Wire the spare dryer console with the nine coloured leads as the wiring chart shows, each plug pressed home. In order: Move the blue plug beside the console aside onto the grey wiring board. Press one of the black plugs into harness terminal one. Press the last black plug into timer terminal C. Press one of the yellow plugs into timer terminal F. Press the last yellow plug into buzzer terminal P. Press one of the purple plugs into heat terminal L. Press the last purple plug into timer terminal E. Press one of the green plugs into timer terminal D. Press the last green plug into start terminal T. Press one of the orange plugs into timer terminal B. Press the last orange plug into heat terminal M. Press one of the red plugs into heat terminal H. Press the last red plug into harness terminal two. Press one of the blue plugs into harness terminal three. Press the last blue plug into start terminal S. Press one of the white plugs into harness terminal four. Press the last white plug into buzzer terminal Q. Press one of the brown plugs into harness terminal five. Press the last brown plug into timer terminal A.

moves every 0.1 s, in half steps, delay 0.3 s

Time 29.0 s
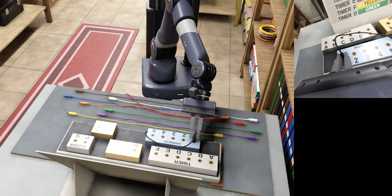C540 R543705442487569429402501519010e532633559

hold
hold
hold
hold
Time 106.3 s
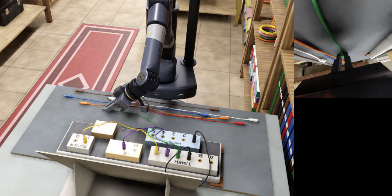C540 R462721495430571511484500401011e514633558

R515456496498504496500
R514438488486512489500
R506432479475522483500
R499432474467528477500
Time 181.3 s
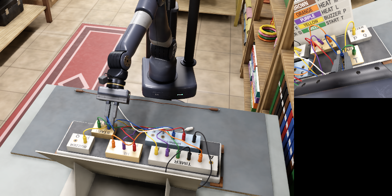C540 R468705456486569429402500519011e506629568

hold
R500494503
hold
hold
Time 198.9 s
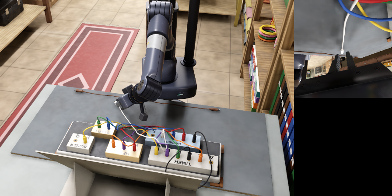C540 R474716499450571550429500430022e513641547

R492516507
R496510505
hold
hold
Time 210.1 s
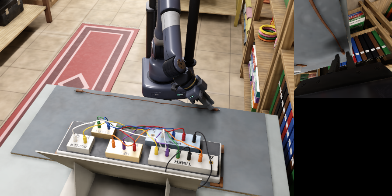C540 R569719497569571486520499598022e523626572

R502502501
R500502500500498500478
hold
hold
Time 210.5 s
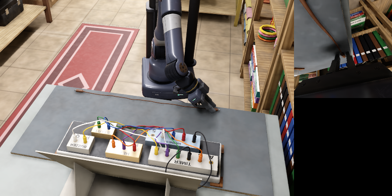C540 R570721497569571486520500598022e524627571

hold
hold
hold
hold
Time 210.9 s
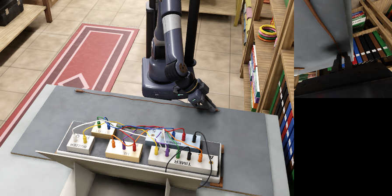C540 R570721497569571486519500598010e524627571

hold
R490480503
R479458502498496503500
R464442488490488513500
R451440473483480525500
R445442461479472534500
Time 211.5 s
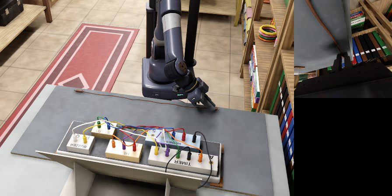C540 R568717497569571487518501598010e523626573

R441444455475470536500
R441444453475468536500
R441444453475468536500
R439446451474468538500
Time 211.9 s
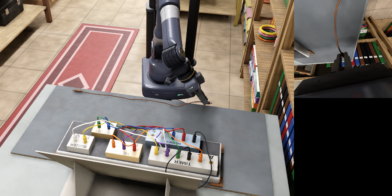C540 R556704489553583486497518598010e522625576

R439448451473468539500
R441454453475468539500
R442462454475468539500
R442472454474468538500
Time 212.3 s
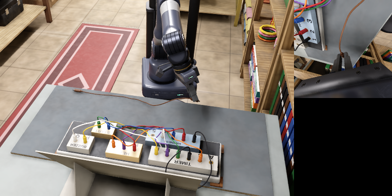C540 R543692478532593479465532588010e522626574

R441480455474468538500
R438484456474468538500
R443486457474468538500
R443484457474466538500
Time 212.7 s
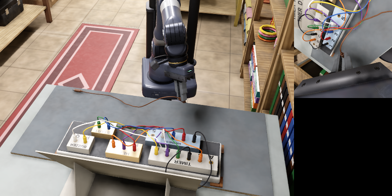C540 R530685467511594467436532570010e522627571

R443484457474468538500
R443484457474468538500
R447488457475468536500
R457508465477474530500
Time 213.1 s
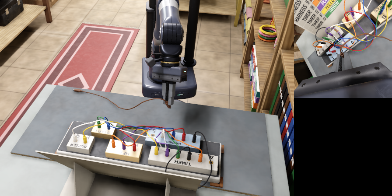C540 R517682457495586449413521545010e521627571

R468536476482480524500
R482560487487486518500
R495574496494492508500
R500566500496496505500
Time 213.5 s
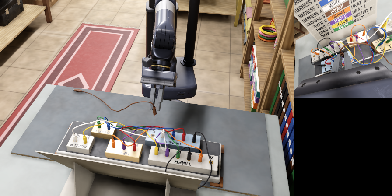C540 R507684449487574434403504523010e519627571

R500548503
R500526503
hold
R499498502500498500500
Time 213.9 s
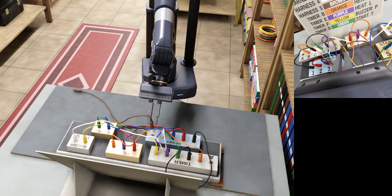C540 R507698448486571431402500519010e519628568

hold
hold
hold
R504508501497502500500
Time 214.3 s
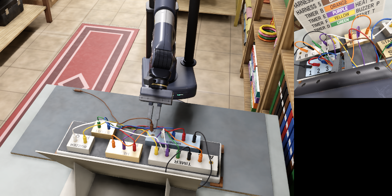C540 R507699448487571431402500519010e519628568

R507516500493502502500
R504520501494500501500
R502520501
R500522503
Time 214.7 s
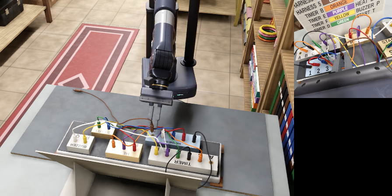C540 R508701448486569429402500519010e519628568

R500524503
R500526503
R500530503
hold
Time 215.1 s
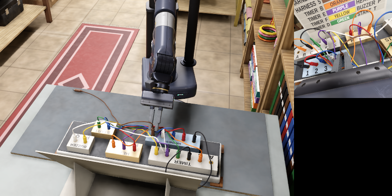C540 R508704448486567427402500519010e519628567

hold
R500512503
R500504503
R500500503
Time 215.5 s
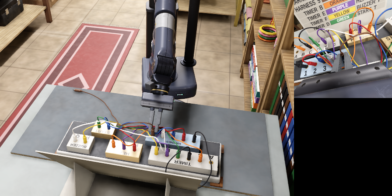C540 R508705448486567427402501519010e519629567

R500494503
hold
hold
hold
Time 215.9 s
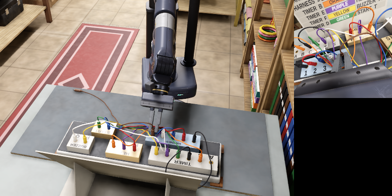C540 R508705448486569429402500519010e519629567

hold
R500494503500500500510
R500494503500500500509
hold
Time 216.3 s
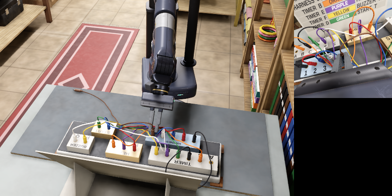C540 R508705448486569429402500519010e519629567

R499500502
R500490510
R503474525
R507448543
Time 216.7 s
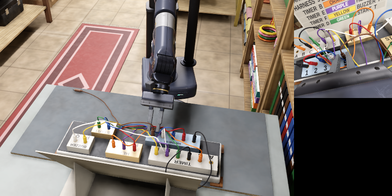C540 R508704448486569429402500519019e519628567

R509422554
R496418565506494505503
R472438569520484513500
R452462569531476519500
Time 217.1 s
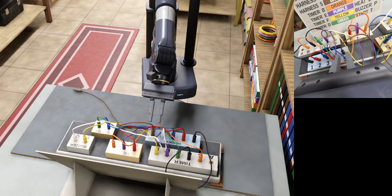C540 R509693457486569429402500519019e520625578

R440482570536470522500
R432492569539468525500
R430494570541468526500
R431496568541468526500
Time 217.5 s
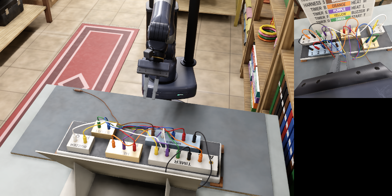C540 R501684472487580441401485501020e519622589

R428498568542468527500
R428500568542468527500
R427502570541468526500
R425502569541468526500
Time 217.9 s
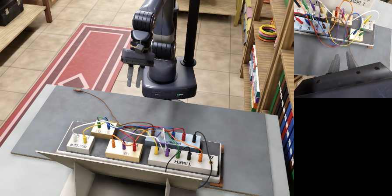C540 R485683487482591464409470470022e518622590

R424504570541468529500
R425506569541468529500
R424504570542468527500
R423512565542468527500
